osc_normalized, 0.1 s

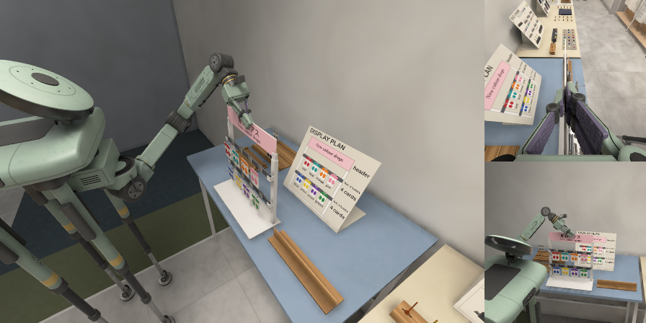R 724 -125 401, 14 -74 -66, -98 -19 1, 2. Base. Camera 499 -782 747, 22 77 -60, 95 -32 -7

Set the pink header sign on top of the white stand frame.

[0.001, -0.001, -0.010, 0.000, 0.000, 0.000, 1.00, 0.000, 0.000, 0.000]
